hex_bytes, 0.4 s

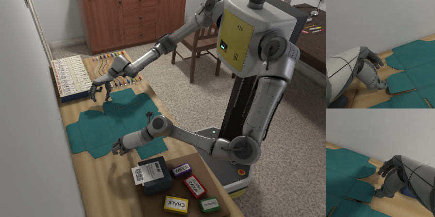R -324 873 980, -13 91 -39, -90 -27 -35, 51, tips 13 14 135, 25 81 135, 7 81 135, -11 43 71. L -158 872 640, -39 91 14, 82 28 50, 49, tips 13 -15 135, 26 -81 135, 6 -81 135, -11 -43 71. Base. Camera 911, 2 69 72, 100 -3 0

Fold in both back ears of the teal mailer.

9168466F180080080091780B83B7F18008008008008008008008008009127B96F580080080090880C7DC800800800800800800800800800800800800800
